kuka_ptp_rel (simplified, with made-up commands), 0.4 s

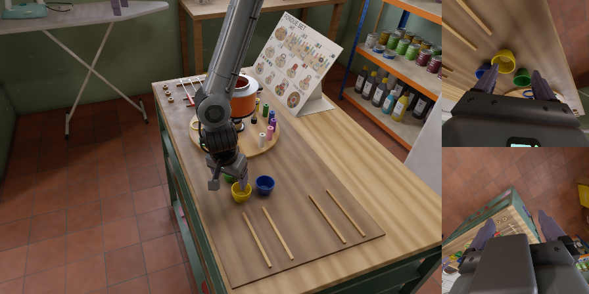R joints 25 -7 -14 79 1 -105 15, 554 -106 318, 0 0 -100, 0 -100 0, 94. L joints 0 71 -69 60 -32 22 -40, 91 602 85, -13 -26 -96, 90 -44 0, 70. Torso joints 771. Base. Camera 95 1215 735, 3 -76 -65, -100 -4 0

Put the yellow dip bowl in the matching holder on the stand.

L: PTP_REL {A1 -3.75, A2 0.07, A3 0.51, A4 -2.16, A5 3.38, A6 3.28, A7 2.18}
